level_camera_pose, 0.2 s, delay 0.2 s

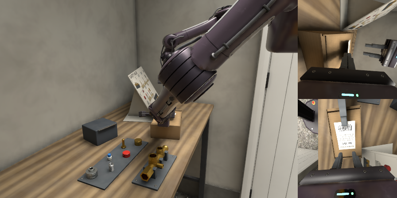R 99 283 997, -2 99 -13, -98 1 21, 30. L 78 335 889, 19 37 91, 8 -93 36, 0. Base. Camera 1276, -1 28 96, 100 2 0
R525571499498599487402501521030 L519584472519537591508407536000 B500500500

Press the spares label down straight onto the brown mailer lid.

R524580497 L519586472518537591508407537000
